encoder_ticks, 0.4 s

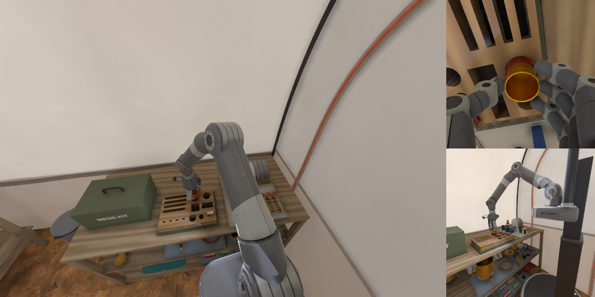R joints -3 50 20 97 -41 44 50, 610 168 118, 2 -4 -100, 93 -37 3, 46, tips 0 -34 176, 30 28 177, 0 36 179, -30 28 177. Torso joints 841. Base. Camera 22 134 959, 74 -21 -64, -27 -96 0
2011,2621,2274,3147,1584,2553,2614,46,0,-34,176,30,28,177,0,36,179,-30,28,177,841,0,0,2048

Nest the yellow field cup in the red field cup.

2010,2633,2270,3145,1584,2538,2621,31,0,-28,175,30,28,177,0,26,177,-30,28,177,841,0,0,2048
